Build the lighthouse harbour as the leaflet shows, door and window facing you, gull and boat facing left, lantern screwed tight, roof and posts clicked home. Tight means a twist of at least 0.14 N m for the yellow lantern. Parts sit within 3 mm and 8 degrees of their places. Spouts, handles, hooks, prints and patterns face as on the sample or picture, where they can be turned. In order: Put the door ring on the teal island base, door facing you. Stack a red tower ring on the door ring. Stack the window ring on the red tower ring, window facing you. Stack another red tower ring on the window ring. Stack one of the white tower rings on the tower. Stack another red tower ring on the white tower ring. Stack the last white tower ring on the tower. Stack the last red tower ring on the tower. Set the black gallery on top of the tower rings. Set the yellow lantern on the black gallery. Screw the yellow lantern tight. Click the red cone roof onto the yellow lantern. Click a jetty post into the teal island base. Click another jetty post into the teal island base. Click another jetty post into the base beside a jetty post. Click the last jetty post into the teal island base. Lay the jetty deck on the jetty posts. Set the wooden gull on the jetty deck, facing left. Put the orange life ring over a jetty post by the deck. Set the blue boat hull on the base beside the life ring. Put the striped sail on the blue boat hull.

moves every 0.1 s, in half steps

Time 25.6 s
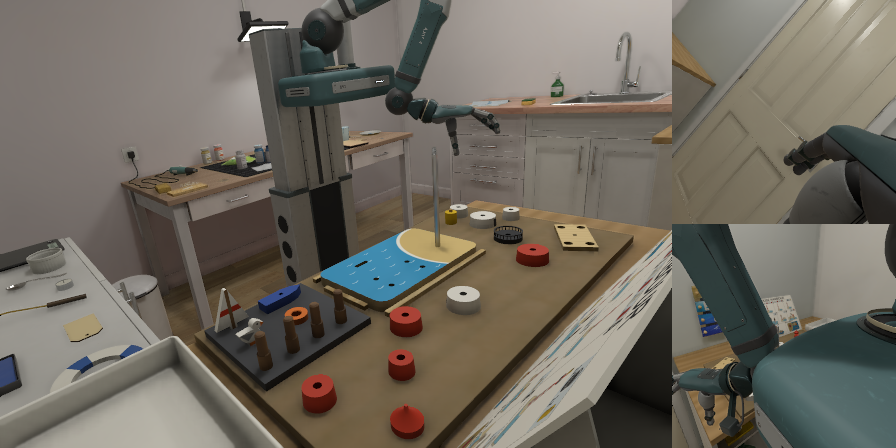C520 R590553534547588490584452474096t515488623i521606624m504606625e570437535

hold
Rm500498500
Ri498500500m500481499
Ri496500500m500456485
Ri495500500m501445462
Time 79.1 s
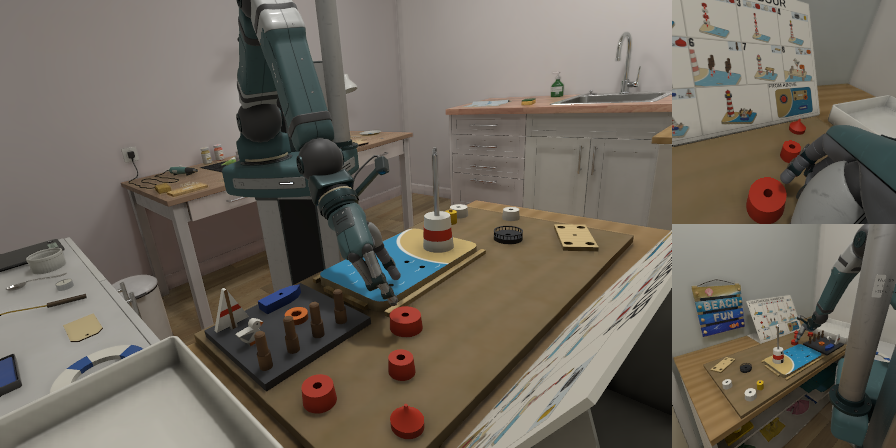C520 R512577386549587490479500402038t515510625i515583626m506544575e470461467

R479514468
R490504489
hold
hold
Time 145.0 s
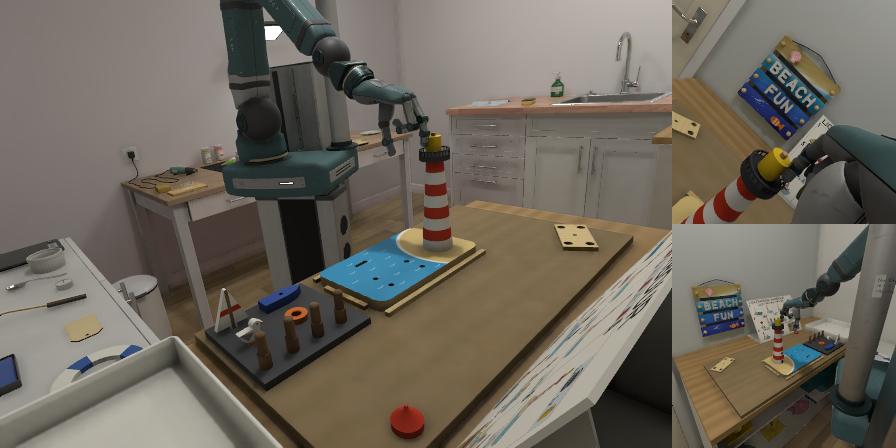C520 R530534443518597482567474430043t515506625i514585625m507544574e451436520

R498500519
R504498520500496500500
R510500518500494500500i501501500
R513500515i501503500
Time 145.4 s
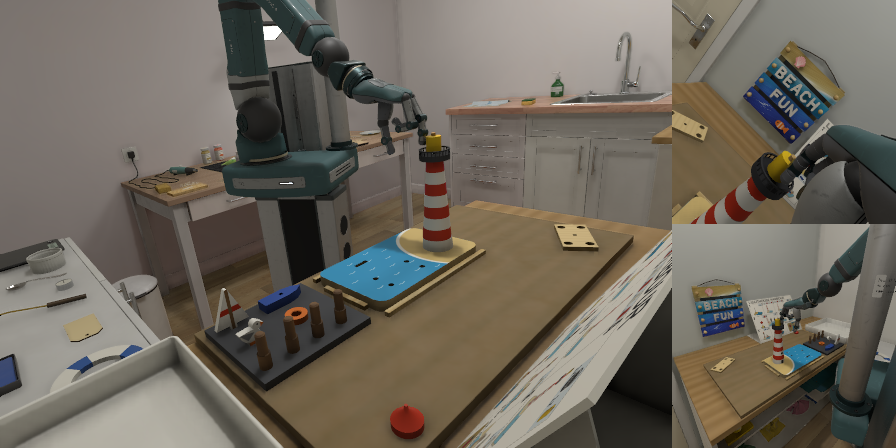C520 R530534447518597482569474432042t515507625i515582625m507544574e449436522

R516500512500496500500
R519500507500496500500i501505500
R520500500500496500500
R520500494i500507500
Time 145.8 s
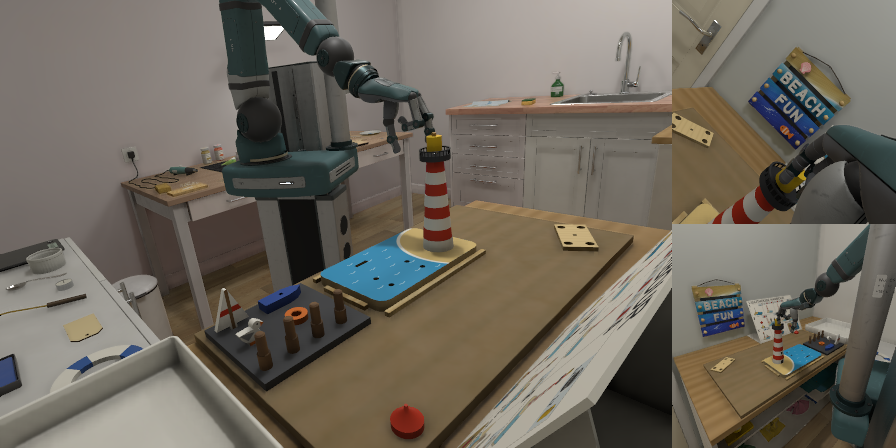C520 R533534448519597482570474434041t515507625i516581625m507544574e450436521

R520500490500498500500i500508500
R517500486i499509500
R513500482i498509499
R506500478500502500500i498508499
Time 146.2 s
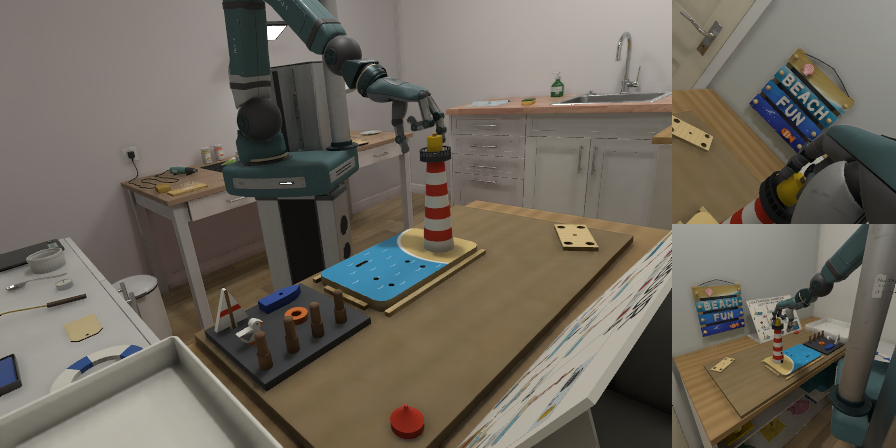C520 R537534446519597482571474435044t515507625i517587626m507544574e453436519

R500500476500504500500i497505499
R495498478500506500500i497502499
R489498482i497499500
R484498486500506500500i498497500
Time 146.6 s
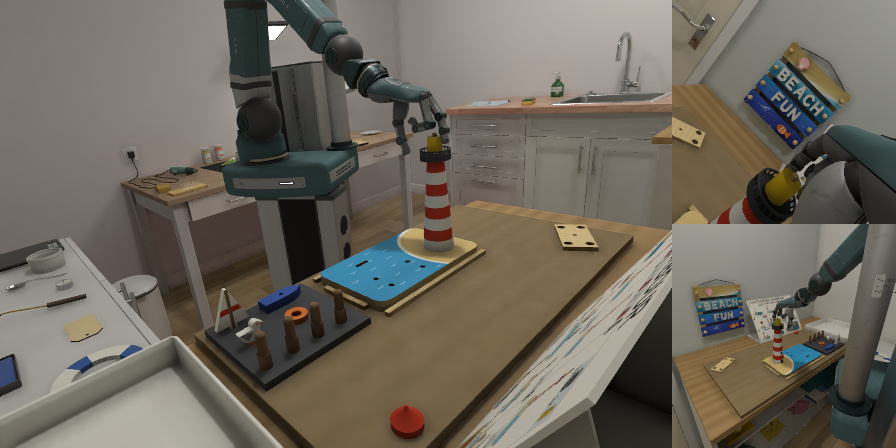C520 R537534442518597482569475432047t515507625i514593625m507544574e455436517

R483498490i499496500
R479500493498504499500i499494500
R479500497498504499500i500494501
R480498504i500494501
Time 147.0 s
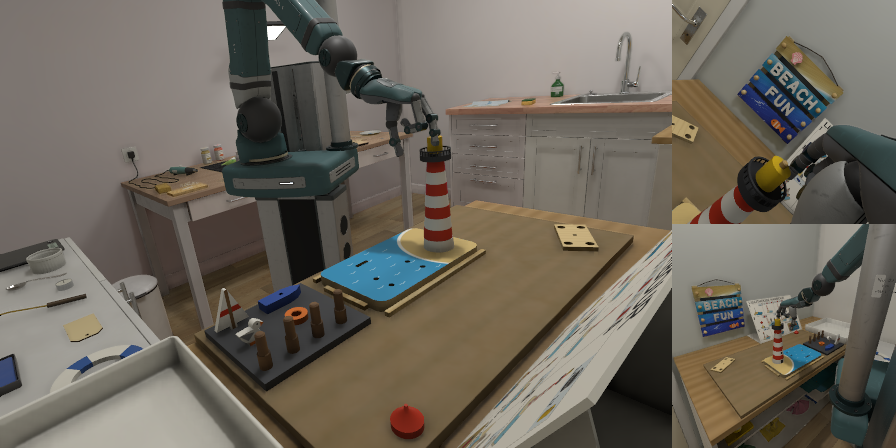C520 R533534440518597481567474431045t515507625i513590625m507544574e453436518

R482500510500502500500i501494501
R483500512
R488500516i502495500
R494500517500498500500i502497500
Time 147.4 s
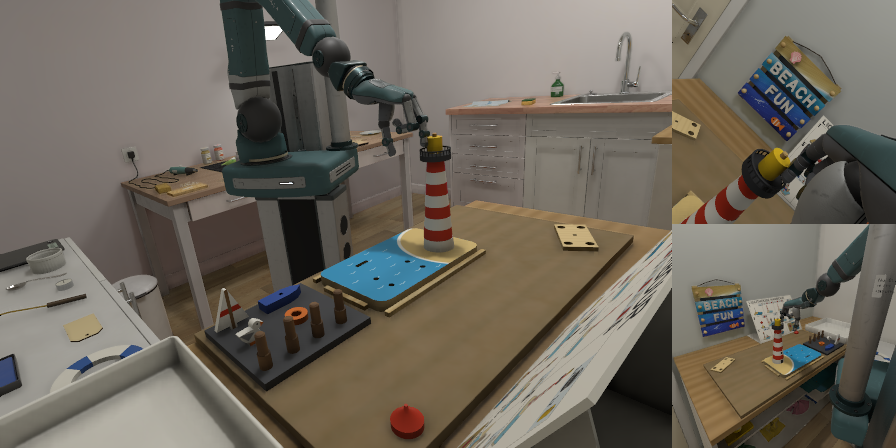C520 R530534444518597481567474430042t515507625i515584625m507544574e451436520

R499500517i501501500
R501498516500496500500i500503500
R505500518500496500500
R513500515500496500500i500503500
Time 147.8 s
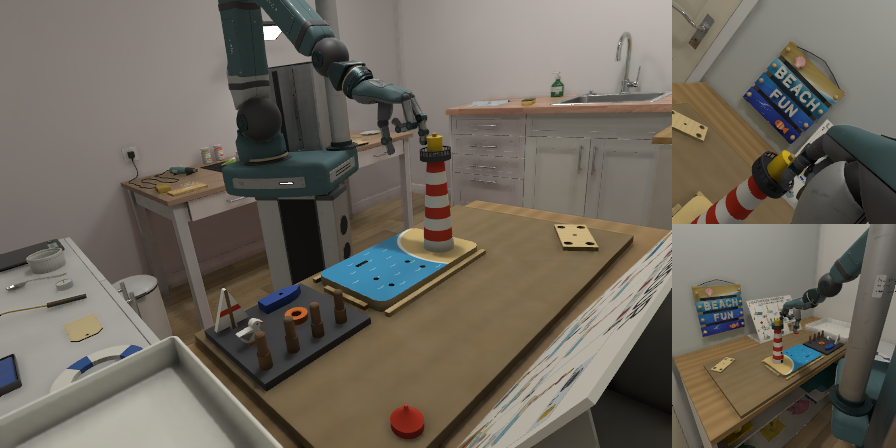C520 R530534447519597482568474432043t515507625i515585625m507544574e449436522

R517500510500496500500
R517500506500496500500
R519500502500496500500i501504500
R521500497
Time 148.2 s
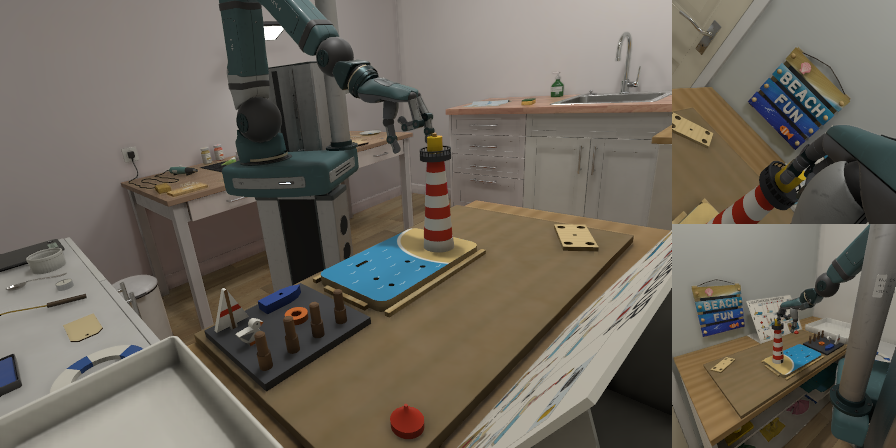C520 R534534448519597482570474434041t515507625i516582626m507544574e450436521

R522500490i500507500
R518502484i499508500
R511502481i498509499
R506500478500502500500
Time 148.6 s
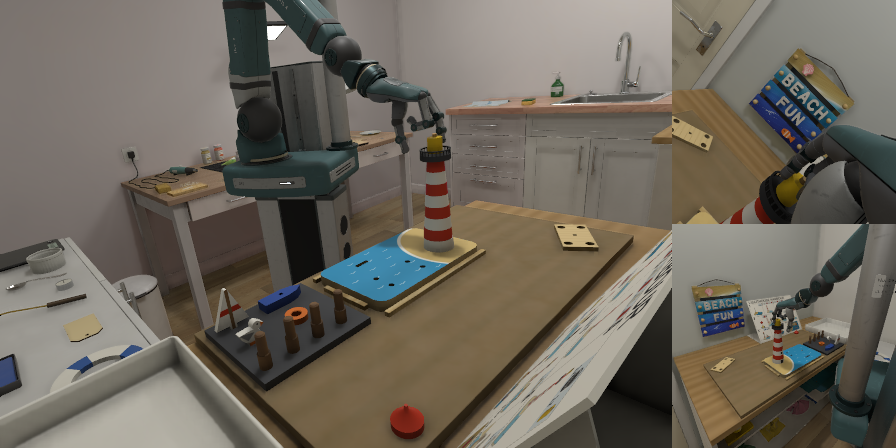C520 R537534446519597482571474434044t515507625i517588626m507544574e453436519

R500498476500504500500i497504499
R493498477500506500500
R489498482i497499500
R485498484500506500500i498497500
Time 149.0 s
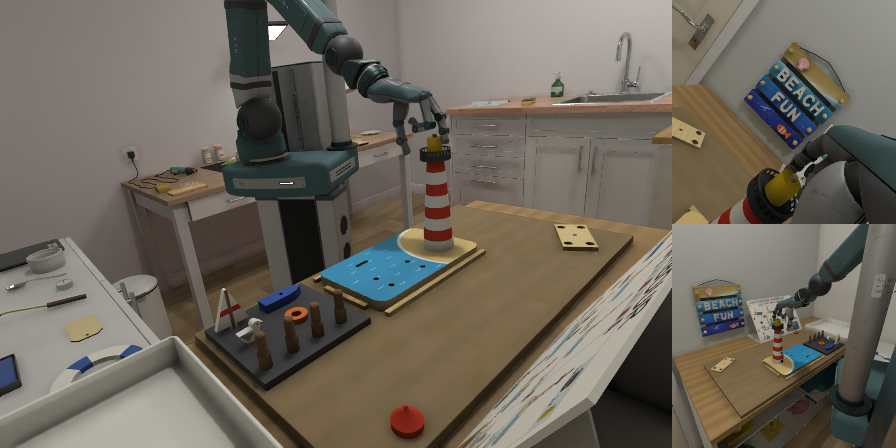C520 R537534442518597482569475432047t515507625i514593625m507544574e455436517

R482498487i499495500
R479498493500504500500i500494500
R478500499500504500500i500494500
R480500504i501494501
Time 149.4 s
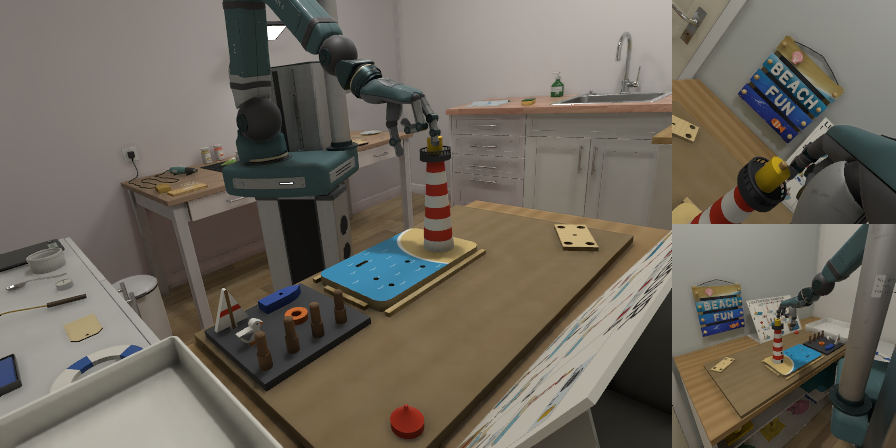C520 R533534440518597482567475430045t515507625i513590625m507544574e453436518

R481500507498502499500i501494501
R485500500500502500500i502495501
R491500491500504500500
Ri501500500
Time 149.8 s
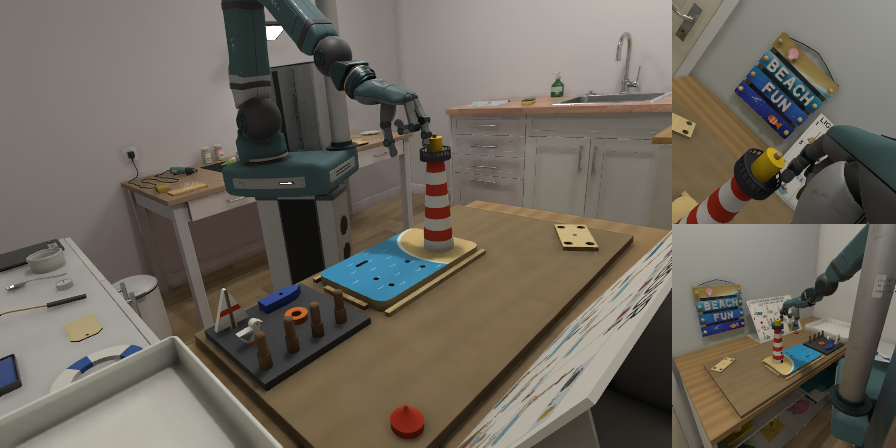C520 R530534440518597481565474429042t515507625i515584626m507544574e452436519

Ri500502500
R500498500
hold
hold
R502500505500498500500
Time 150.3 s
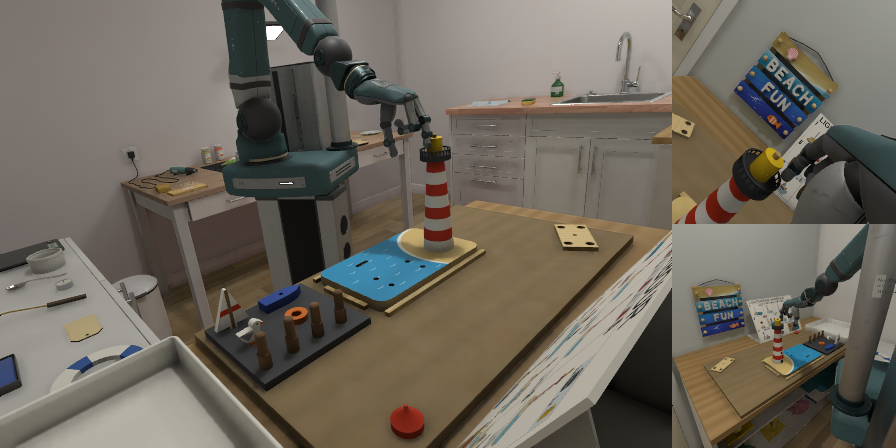C520 R530534440518597481566474429043t515507625i515586626m507544574e452436519

R505498513
R499498517500498500500
R492500516500498500500
R493500519
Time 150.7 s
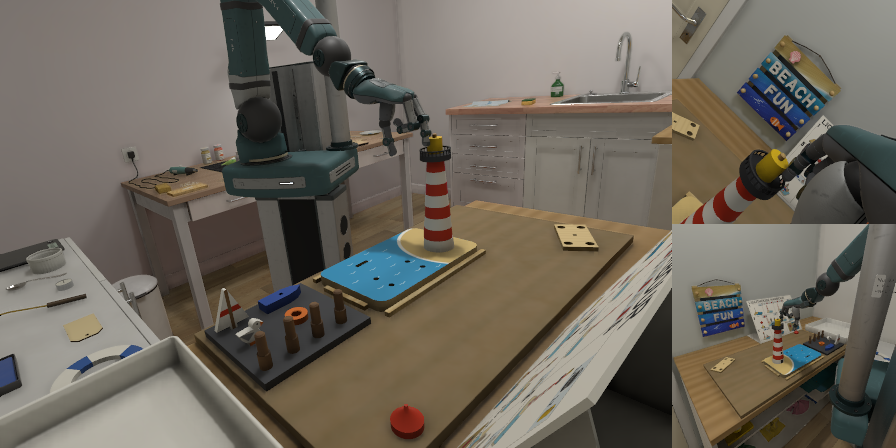C520 R530534442518597481566474430044t515507625i514587626m507544574e451436520

R498500519500496500500
R502500519
R508500517500496500500i501501500
R513500515500494500500
